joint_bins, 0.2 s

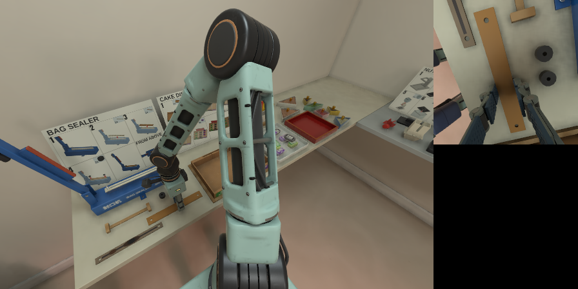R joints 34 34 43 132 -48 31 -43, 380 23 22, 0 0 -100, 100 1 0, 31. Torso joints 350. Base. Camera -10 90 672, 62 -40 -68, -54 -84 0

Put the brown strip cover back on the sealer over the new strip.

133 124 134 129 134 131 123 0 128 128 128 128
